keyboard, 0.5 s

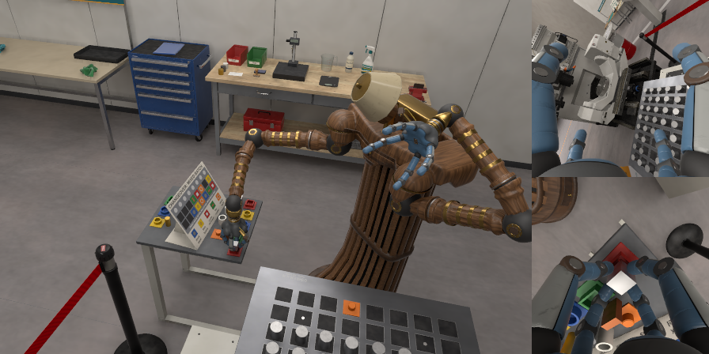R -112 1512 1396, 1 100 0, -98 1 21, 36, tips 0 -28 179, 28 0 179, 0 28 179, -28 0 179. L 427 691 1013, -78 28 -56, -52 22 83, 195, tips 0 110 179, 110 0 179, 0 -110 179, -110 0 179. Base. Camera 2346, 2 61 79, 100 -3 0

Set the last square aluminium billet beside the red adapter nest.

R> a1 r6 x23 thumb 0 12 -8 index -19 0 -12 middle 0 -19 -12 ring 19 0 -12
